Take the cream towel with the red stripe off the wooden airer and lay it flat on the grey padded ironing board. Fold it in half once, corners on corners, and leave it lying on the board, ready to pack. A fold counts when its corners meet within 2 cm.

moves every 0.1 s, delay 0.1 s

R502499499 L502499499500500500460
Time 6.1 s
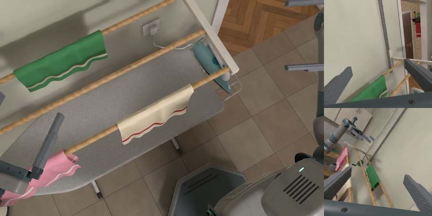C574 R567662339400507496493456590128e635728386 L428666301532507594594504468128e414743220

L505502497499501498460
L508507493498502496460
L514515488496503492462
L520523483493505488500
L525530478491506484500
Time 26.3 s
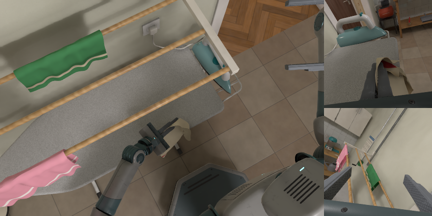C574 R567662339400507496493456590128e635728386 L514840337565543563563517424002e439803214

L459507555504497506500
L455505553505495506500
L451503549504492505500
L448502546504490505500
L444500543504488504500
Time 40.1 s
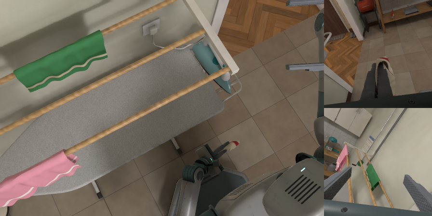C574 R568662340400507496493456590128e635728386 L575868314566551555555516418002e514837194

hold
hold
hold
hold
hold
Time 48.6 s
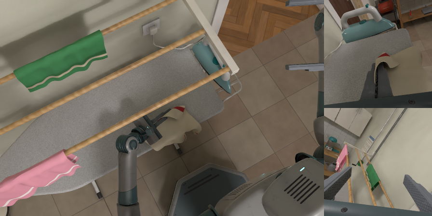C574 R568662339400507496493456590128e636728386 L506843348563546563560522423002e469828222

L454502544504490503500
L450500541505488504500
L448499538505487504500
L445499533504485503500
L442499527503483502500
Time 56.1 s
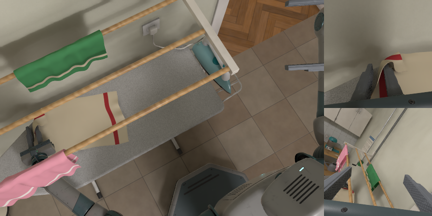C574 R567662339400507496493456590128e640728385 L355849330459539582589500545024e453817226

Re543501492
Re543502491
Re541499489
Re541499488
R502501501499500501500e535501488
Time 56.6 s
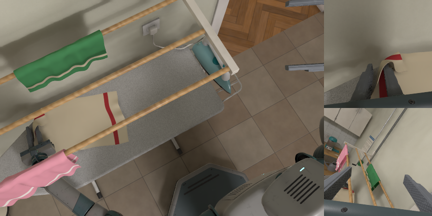C574 R567662339400507496493456590128e655727382 L355849330458539582589500545024e453817226

R504508504496499501500e528514491
R507517511492498502500e521531493 Le499499502
R511529518487497503500e520550491
R513538524483497503500e526560485
R513543526481498503500e531564479
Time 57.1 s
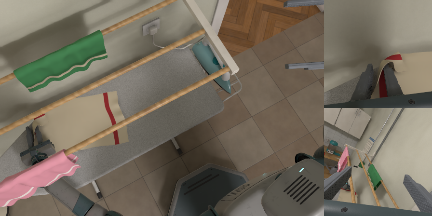C574 R569667343400505494493464593128e668735378 L355849329459539582589500545024e453817226

R511544526481498503500
R508547524481498503500
R505549524480498503500
R502554524479499503500
R499559523478500503500e499572467
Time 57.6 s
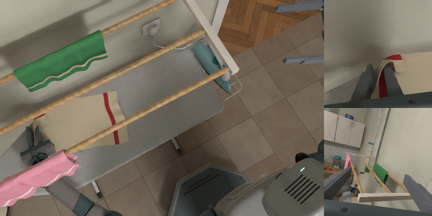C574 R573687354401497490490492599128e678764368 L355849330458539582589500545024e453817226

R497563521478500503500
R495565519478501503500
R493566516477501504500
R491567513477502504500
R488566509478503504500
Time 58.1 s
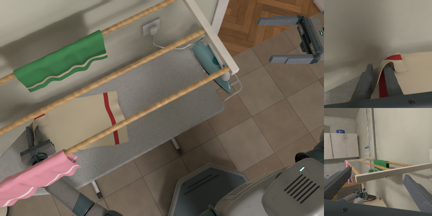C574 R572714364401488493490525596128e677795351 L355849330459539582589500545024e453817226

R486567505478503504500
R483566502478503504500e484551441
R481566499478504505500
R478564496479504505500
R476563492479505505500
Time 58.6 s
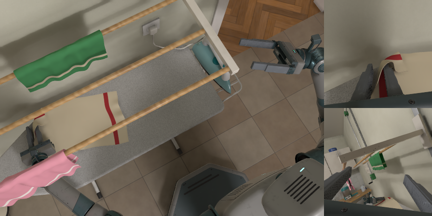C574 R565743367402480502491555583128e671820325 L355849330458539582589500545024e453817226

R473561489480505505500
R470559486480506506500
R466556484480507507500
R462553482480508508500
R458548480480508508500e447517425
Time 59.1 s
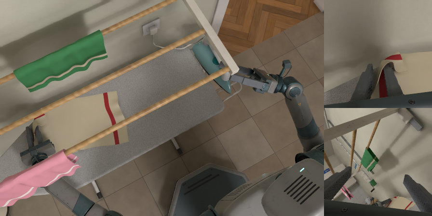C574 R553770363405473518490577563128e659835294 L355849330458539582589500545024e453817226

R455544480481508508500
R452540480481508509500
R449537481481508509500
R446533483480508510500
R444530484480508510500e453493461
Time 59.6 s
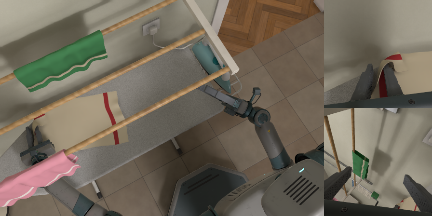C574 R532790354413469537485590540128e634839262 L355849329458539582589500545024e453817226

R442527485480506510500e470496484
R441526486480504510500e483501506
R447523489481503509500e485503517
R454522492482501507500e489504524
R462520494484500505500e496506535
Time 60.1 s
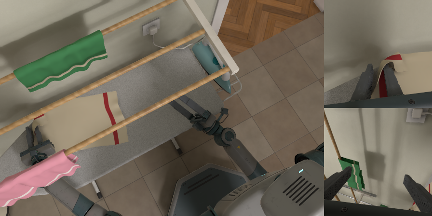C574 R506801349422469554472595514128e620838255 L355849330458539582589500545024e453817226

R465520497483499505500e496507542
R465523500482498504500e493506543
R465524503479497504500e488503542
R466523505478496502500
R469520506477494501500
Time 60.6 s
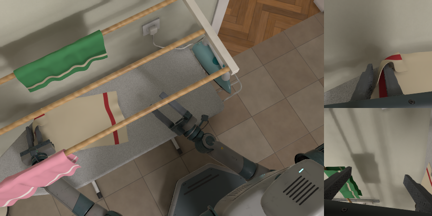C574 R489810348423478561464593488128e616840269 L355849330458539582589500545024e453817226

R471519506478493499500
R473517505478492497500
R474518503478492495500
R474518500479491493500
R475520498479491492500
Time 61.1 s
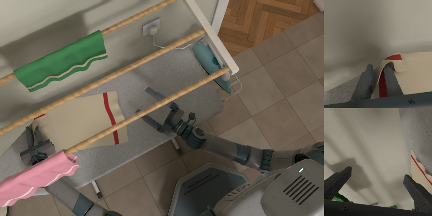C574 R476819351418499557468583455128e612839292 L355849330458539582589500545024e453817226

R476520497480491490500
R477521497481491489500
R478521496482491487500
R480522496483491486500
R481521495483492485500
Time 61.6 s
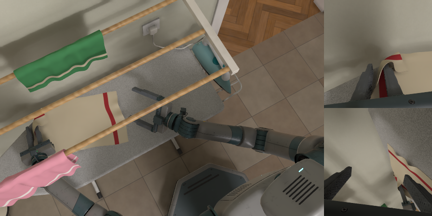C574 R465828350413526543486569429128e605833314 L355849330458539582589500545024e453817226

R483521495484492484500
R484518495484492483500
R486516495485493483500
R487513495485494482500
R488511494485494482500
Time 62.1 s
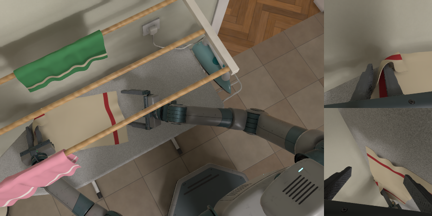C574 R456838348421557521511548413128e591820332 L355849330458539582589500545024e453817226

R489507494485494482500
R490505494485495482500
R491502493486495482500
R490500490486495482500
R490500489486495483500
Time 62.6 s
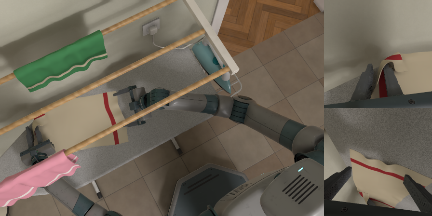C574 R451842346436577502527525407128e577809339 L355849330458539582589500545024e453817226

R489503489487496484500
R490508490490498488500
R491514492494499492500
R494517494
R495517496499500498500
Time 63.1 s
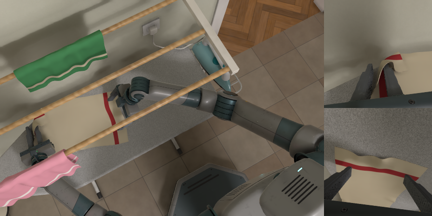C574 R446845342454588484535501406128e560796338 L354849330458539582589500545024e453817226

R496513497
R498507498
R500502499
hold
hold
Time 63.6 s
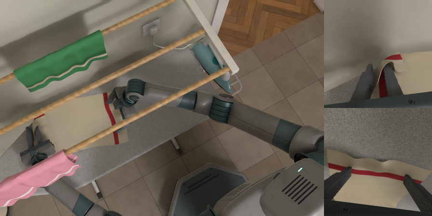C574 R444850341456588483535500406128e557795335 L355849330458539582589500545024e453817226

hold
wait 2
R503498499
R503497499
hold
hold
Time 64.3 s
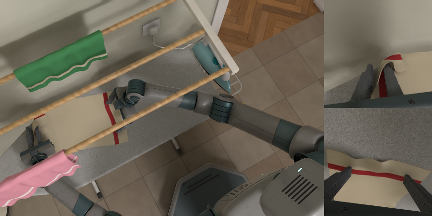C574 R444850340456588484535500406128e558795335 L355849330459539582589500545024e453817226

hold
R501499500
R501500500
R501501499
R502501499
R502501499
R502501500
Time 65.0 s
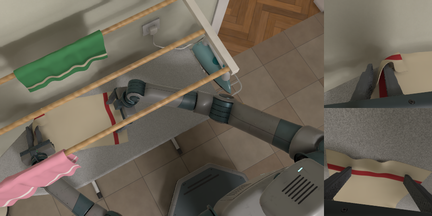C574 R444851340456588484535500406128e558795335 L355849330459539582589500545024e453817226

R502501500
hold
hold
L499497506
R501500499 L497496513
L494495519
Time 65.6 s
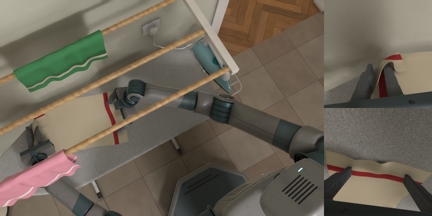C574 R444851341456588484535500406128e558796335 L354849330458539582589500545024e453817226

L492494520
L487496515500499500500
R502501499 L483497508
L479499500
R502500499 L477499495500498501500
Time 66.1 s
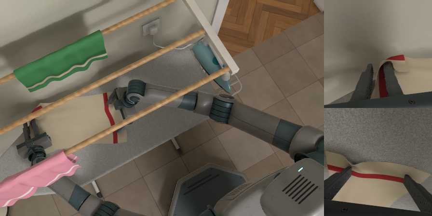C574 R444851340456588484535500406128e558796335 L350848337458539582589499545025e449813236

L476500492
R502501499 L479501491500498500500
L479500489
L480500488
R502500499 L481499488500498500500
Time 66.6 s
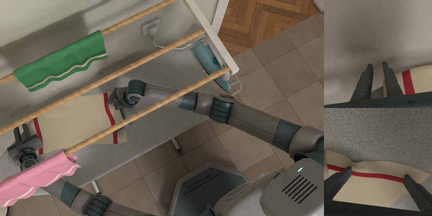C574 R444851340456588484535500406128e558796335 L339849334457539581588499547024e443806241

L484500490
R502501500 L491499493499499500500
hold
hold
hold
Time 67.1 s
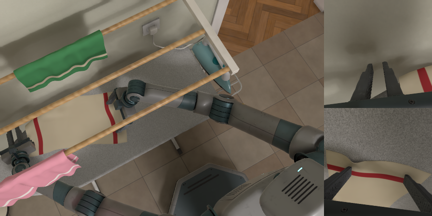C574 R444851340456588484535500406128e558796335 L332850331456539581588500548024e438799245

R502500499 L502498499
hold
R502501499
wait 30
R502502500
R506502500
R514502501500499499500
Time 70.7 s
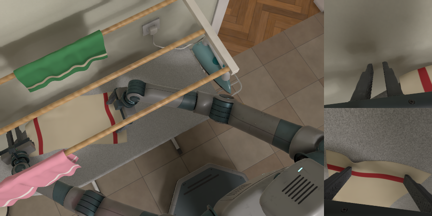C574 R444851340456588484535500406128e558796335 L332850331456539581588500548024e438798245

R525502502500498499500
R535502503501497498500
R541502504501496498500
R543502504501496498500
R543502505500495498500
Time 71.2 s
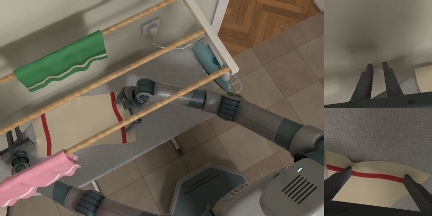C574 R455851341457589483538500407128e566801338 L332850331456539581588500548024e438798245

R543502504500495498500
R543502506501495498500
R543502508501495497500
R543502510501495497500
R542501513502494497500
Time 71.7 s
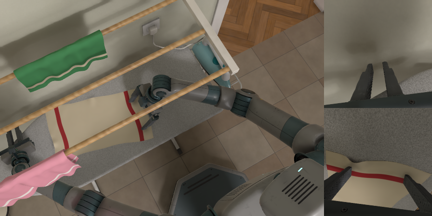C574 R472851344460590481544500410128e581807344 L332850331456539581588500548024e438798245

R541501515502494497500
R540501517502494496500
R539500518502495496500
R538500520502495496500
R537499522502495497500
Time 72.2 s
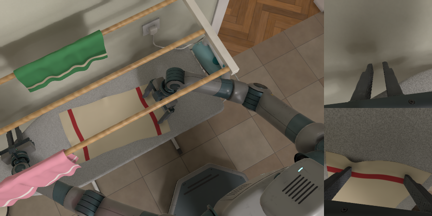C574 R488851351466592480550500414128e593807350 L332850331456539581588500548024e438798245

R536499524502496497500
R534499525502497497500
R532500526502498497500
R532501526502498497500
R531502527502498497500
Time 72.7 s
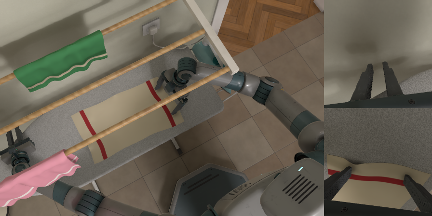C574 R503852361471594481554500416128e604805356 L332850331456539581588500548024e438798245

R530503526502498497500
R526501523
R519500516501499498500
R512500509
R505500503
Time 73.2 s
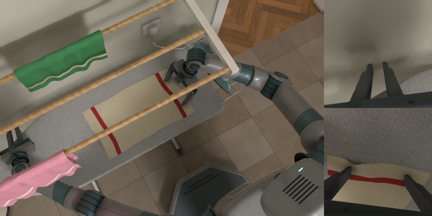C574 R513852371474595482556500417128e612802361 L332850331456539581588500548024e438798245

hold
hold
R501494499 L509491497498501502540
R501489499500500500490 L516485495496502504540
R500484498500501500490 L527478493494504506535
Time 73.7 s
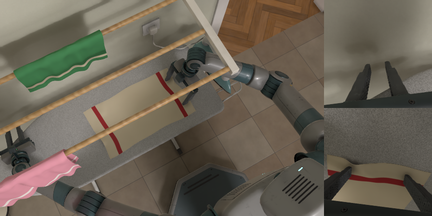C574 R514851371475595482556500417123e612802361 L333849330456540580588501548050e439799244

R499483497500502501460 L534472493493505508500
R498483495500504501460 L539473496491507510500
R497483493500507502463 L541477501489509513500e508512465
R496485492499509503500 L539483505489511515500
R496488490499511504500 L538488508489512516500
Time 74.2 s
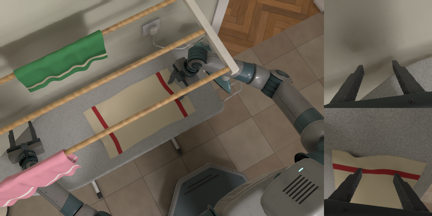C574 R513844370472595484551501414070e612801362 L348839329456545578590520538070e445810226

R496491490499512504500 L536490508489512516500
R496493489500513504500 L535491508489511516500
R496494489499513504500 L534491508489511516500
R496494488499513504500 L535491509489511516500
R497495489499513504500 L534491509488512516500
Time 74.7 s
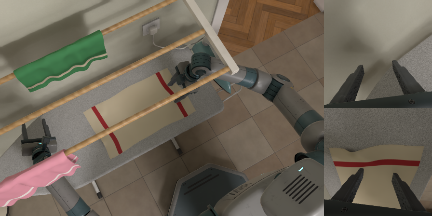C574 R510841365464593489534502406070e614805359 L362835332458547577586547518070e448812218

R497495489499513504500 L535492509488512516500
R496495490500513504500 L534491508488511516500e497497492
R496494489500513504500 L534492508489511516500e498497493
R496494489499513504500 L534491508489511516500
R497494489499513504500 L533492509489512516500
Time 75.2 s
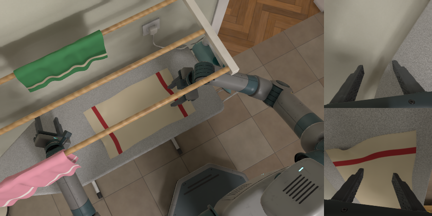C574 R508839361457590496515503401070e615810354 L377832336459551575573568494070e448813213

R497495489499513504500 L533494510488512515500
R497495490500513504500 L532496512488513515500
R497495490500513504500 L531497513488514514500
R497494490500513505500 L530497513487514513500
R496495489499513505500 L529498512487514513500e487488508
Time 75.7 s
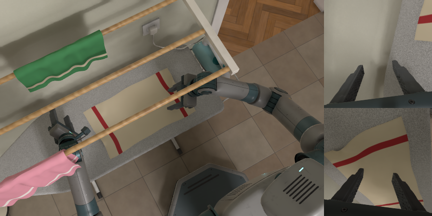C574 R506837356452588505495502400070e614815348 L390831341461555574552579468070e447811213

R496496490500513504500 L529499513487513513500e488489510
R495497489500513504500 L529499513488514513500
R494497489501513504500 L529499513488514513500
R493499489501513505500 L529498512487514513500
R491500489502513505500 L530498513487514513500
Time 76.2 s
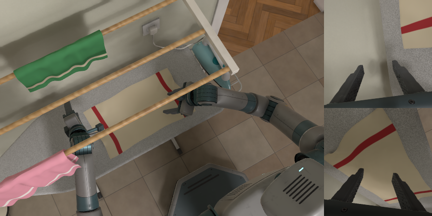C574 R504835352448584514475501403070e612821341 L403831347464561570527579445070e442806217

R490501489503513505500 L530498513487514513500
R490502489503513504500 L529499513488513513500
R490502489504513504500 L529498513488513513500
R490502489504512504500 L529499513487513513500
R490501489504512505500 L528498512487514513500e494491524
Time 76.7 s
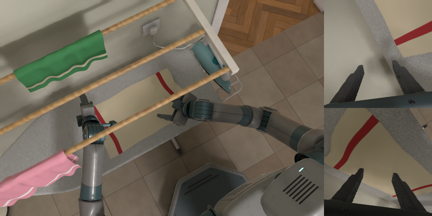C574 R499836347447580528456503410070e608826331 L415831353464567565499569428070e440804225

R490502489503513505500 L529500513487515513500e494491525
R490502490503513505500 L529501513488516511500
R490502489503513504500 L528504513488516509500
R491502490503513504500 L528505513487517508500
R491502489503513504500 L528507512487517507500
